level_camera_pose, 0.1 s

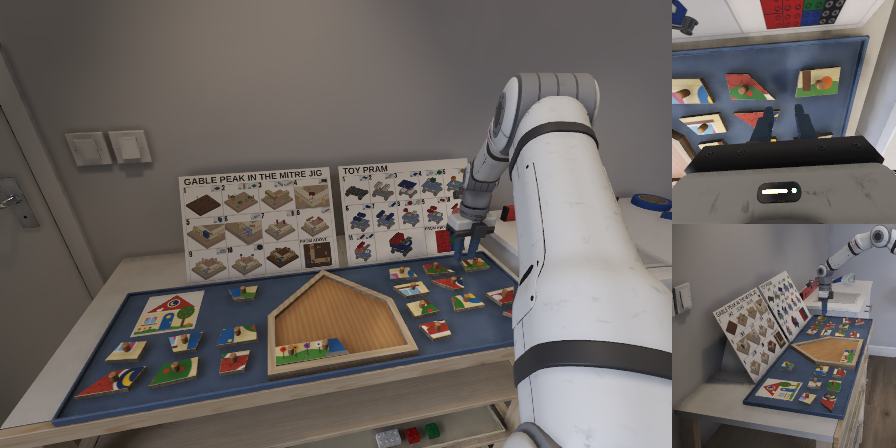R 347 476 719, 0 100 0, 98 0 21, 30. Camera 548, 0 47 89, 100 1 0
R587619430500600500598500521030

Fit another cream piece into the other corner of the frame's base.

R597620437501600500598499521030
